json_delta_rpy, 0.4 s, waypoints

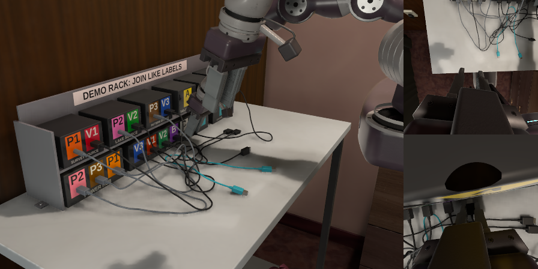R 659 -99 45, 41 0 -91, -2 -100 0, 19. L 350 293 294, 29 -7 -95, -21 -98 1, 30. Base. Camera 42 852 490, 48 -79 -38, -85 -52 1

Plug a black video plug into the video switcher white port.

{"right": {"position": {"x": 13.4, "y": -0.5, "z": -1.7}, "rotation": {"roll": -0.1, "pitch": -0.5, "yaw": 0.0}, "grip": 0.00}, "left": {"position": {"x": -1.0, "y": 0.2, "z": 0.2}, "rotation": {"roll": 0.1, "pitch": 0.0, "yaw": 0.0}}}
